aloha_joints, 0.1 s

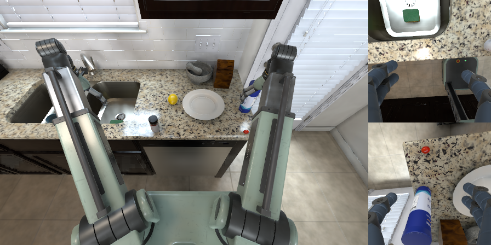R joints 19 110 104 1 -103 -106, 544 -339 209, 12 -2 -99, 6 100 -2, 105, tips 0 -62 146, 12 61 147, -12 61 147. L joints 30 111 130 1 -110 54, 501 421 232, 3 -1 -100, -12 -99 1, 103, tips 0 61 146, 12 -59 147, -12 -59 147. Torso joints 680. Camera 33 1 727, 59 0 -81, 1 -100 0
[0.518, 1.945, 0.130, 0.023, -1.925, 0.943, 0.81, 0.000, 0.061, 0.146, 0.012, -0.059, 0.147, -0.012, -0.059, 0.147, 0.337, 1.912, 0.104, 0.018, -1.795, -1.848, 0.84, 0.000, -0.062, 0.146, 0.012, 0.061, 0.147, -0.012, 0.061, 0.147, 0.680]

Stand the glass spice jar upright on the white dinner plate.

[0.436, 1.931, 0.096, 0.054, -1.897, 0.912, 0.73, 0.000, 0.055, 0.146, 0.012, -0.055, 0.147, -0.012, -0.055, 0.147, 0.344, 1.914, 0.090, 0.034, -1.675, -1.799, 0.76, 0.000, -0.063, 0.146, 0.012, 0.060, 0.147, -0.012, 0.060, 0.147, 0.680]
